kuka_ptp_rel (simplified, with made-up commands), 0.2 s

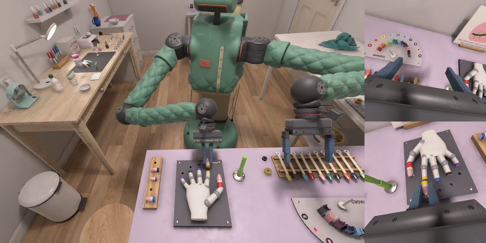R joints 66 22 -65 116 -146 94 61, 761 84 52, 66 17 -73, 25 -97 1, 15. L joints 94 68 -80 121 -122 83 67, 774 389 192, 68 16 -72, 24 -97 1, 110. Torso joints 453. Base. Camera 1156 131 675, -67 -24 -71, -27 96 -7

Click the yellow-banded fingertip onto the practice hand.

R: PTP_REL {A1 0.08, A2 -0.38, A3 0.14, A4 -1.21, A5 0.49, A6 0.01, A7 -0.14}
R: GRIP(0.3)
